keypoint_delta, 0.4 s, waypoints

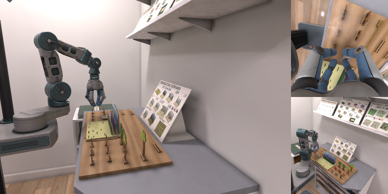R -326 289 1170, 0 100 0, 98 0 -18, 28, tips 0 -24 157, 24 0 157, 0 23 157, -23 0 158. Base. Camera 410, 0 20 98, 100 -1 0

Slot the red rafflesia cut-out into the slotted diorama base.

R462545543510499514492499491t500500500i500500500m500500500r500500500 B500500500
